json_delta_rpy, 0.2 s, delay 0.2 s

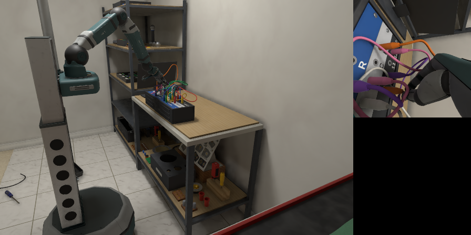R 655 239 952, 53 -25 -81, 52 85 8, 0, tips 15 39 125, 16 54 126, 6 45 63. Base. Camera -4 -1337 1339, 40 85 -35, 90 -43 0

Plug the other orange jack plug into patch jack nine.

{"arm": {"position": {"x": 0.4, "y": 0.5, "z": 0.1}, "grip": 0.04, "thumb": {"thumb_x": -2.5, "thumb_y": -31.2, "thumb_z": 11.1}, "index": {"index_x": -5.6, "index_y": 32.8, "index_z": 12.1}, "middle": {"middle_x": 0.0, "middle_y": -2.2, "middle_z": 4.6}}}
